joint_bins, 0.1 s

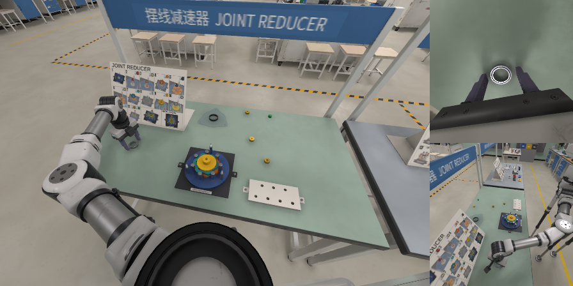R joints -56 84 92 56 94 85 126, 831 307 819, 0 1 -100, 81 -59 0, 61. Torso joints 633. Base. Head -9 49. Camera 248 -12 1422, 65 -10 -75, -15 -99 0

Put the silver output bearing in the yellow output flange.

129 128 128 127 128 128 128 143 128 128 128 128 128 128
